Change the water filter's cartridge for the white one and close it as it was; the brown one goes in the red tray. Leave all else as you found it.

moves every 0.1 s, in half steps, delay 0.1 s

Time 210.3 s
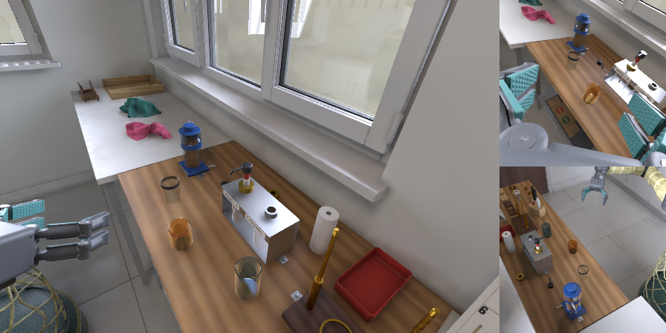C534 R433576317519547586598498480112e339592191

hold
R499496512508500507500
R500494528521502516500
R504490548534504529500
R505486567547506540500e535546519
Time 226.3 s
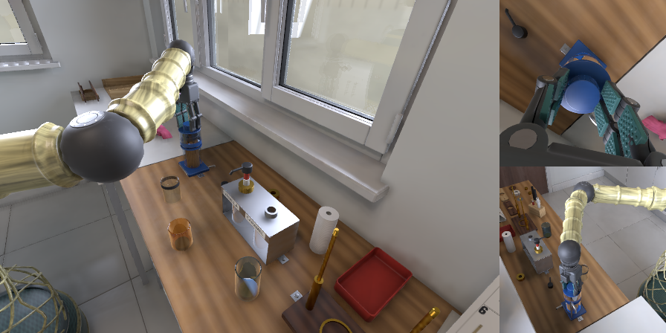C534 R449594454500600500412500548065e444552334

R498500500500538500500
R500500500500566500500e500502500
R498498502502588500500
R498500500502600500500
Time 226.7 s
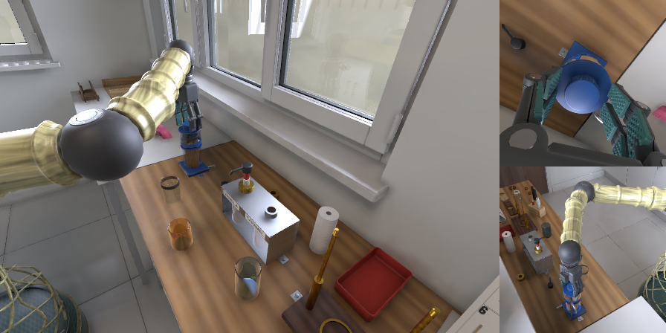C534 R449594454500600500435500576066e444551334

R498498500500602500500
R498500500500602500500e500498504
R500498502502602498500
R500498500502602498500
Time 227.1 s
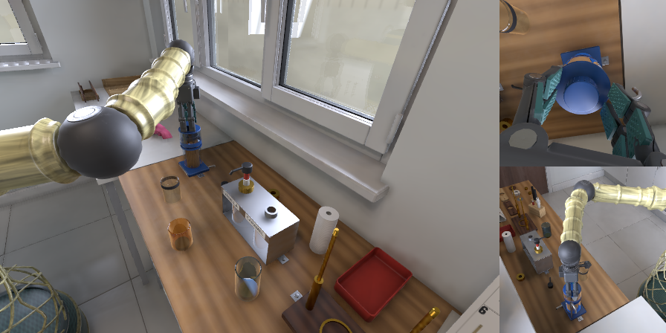C534 R449594454500600500506500600066e444550334

R498498500502600500500
R498498500502600500500e500498500
R498500500500600500500
R500500500500602500500
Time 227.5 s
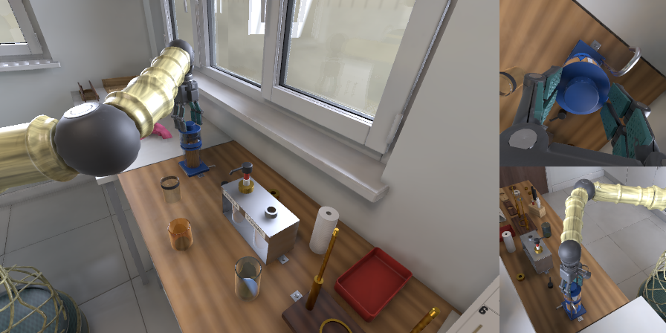C534 R449594454500600500573500568066e444548334

R498500500502602500500
R498498500502602500500
R498498500502602500500e500498500
R500498502502602500500
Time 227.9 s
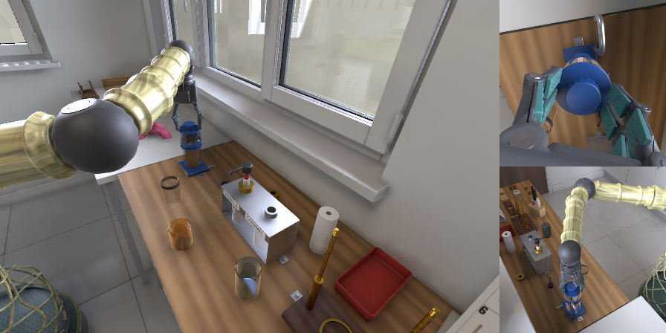C534 R449594454500600500600500498066e444547334

R500502500500602500500
R498498500500600500500
R498498500500600500500
R498498500502600498500e498492498
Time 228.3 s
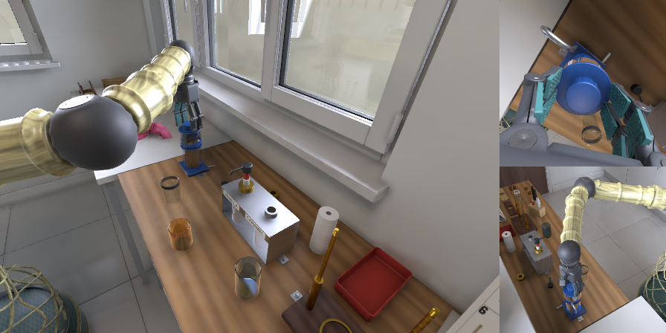C534 R449594454500600500571500429066e443544334

R498498500502602498500
R498500500500602500500
R500498502500602500500e498492502
R500500502502600500500
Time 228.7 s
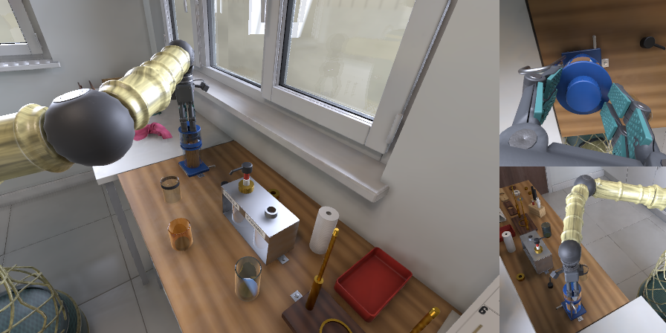C534 R449594454500600500501500400066e443542334

R500500500502600500500
R498498498500602500500
R496498500500588500500e498494500
R498498502500568498460
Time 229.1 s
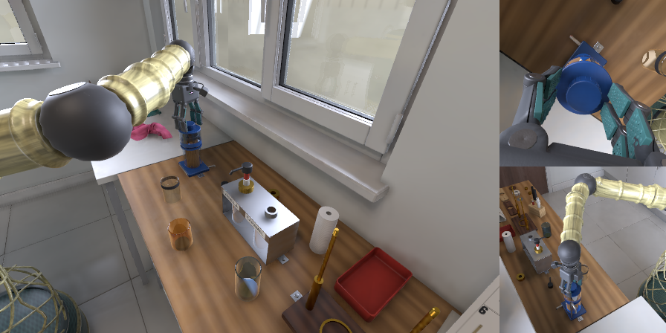C534 R449594454500600500433500426066e442540333

R500500500500544500460
R500498500500522500460
R500500500500506500460
R500500500500500500490
